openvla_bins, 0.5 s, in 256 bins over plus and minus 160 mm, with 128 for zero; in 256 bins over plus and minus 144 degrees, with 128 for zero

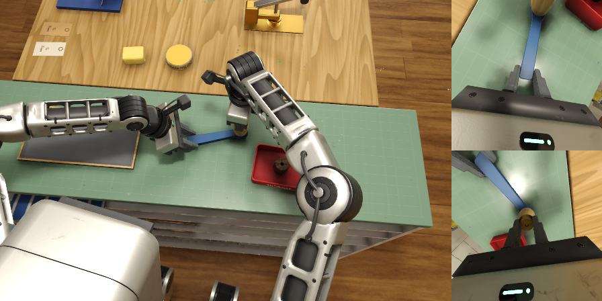R 38 -72 872, 0 39 92, 25 -89 38, 24. L -88 -28 910, 51 24 83, 20 90 -38, 27. Base. Camera 843, 0 -39 -92

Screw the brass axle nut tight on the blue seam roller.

128 128 128 128 128 128 117 128 128 128 128 128 128 139 128 128 128
